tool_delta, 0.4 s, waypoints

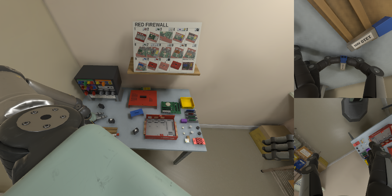R 410 327 46, 0 100 0, -83 0 56, 126, tips 0 -75 145, 23 74 147, 0 74 147, -23 74 147. L -436 794 412, -15 97 19, -74 1 -67, 11, tips 0 17 128, 23 -102 129, 0 -12 130, -23 -95 136. Base. Camera 1656, 0 76 64, 100 0 0

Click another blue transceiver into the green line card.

R500500500 L476496454500499509489t500498499i500510508m500503499r500502501 B500500500
